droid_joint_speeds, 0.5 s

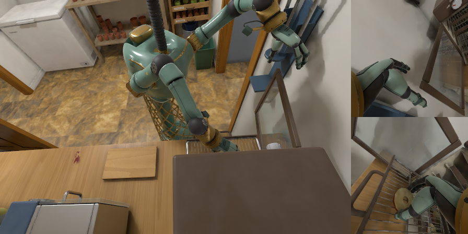R joints 140 -12 -19 85 -114 39 110, 512 -154 114, 1 0 -100, 93 37 1, 61, tips 12 1 105, 18 73 105, 3 75 105. L joints 139 37 75 80 93 71 -139, 495 160 304, 26 -2 -97, -96 7 -26, 80, tips 13 7 104, 18 -85 105, 3 -86 105. Torso joints 687. Camera 572 -373 691, -45 31 -83, 71 69 -13

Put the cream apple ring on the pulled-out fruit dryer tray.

[0.00, 0.00, 0.00, 0.00, 0.00, 0.00, 0.00, 0.21, 0.000, -0.010, 0.001, 0.000, 0.007, 0.000, 0.001, 0.006, 0.000, 0.00, 0.00, 0.00, 0.00, 0.00, 0.00, 0.00, 0.01, 0.000, 0.000, 0.000, 0.000, 0.000, 0.000, 0.000, 0.000, 0.000, 0.000]
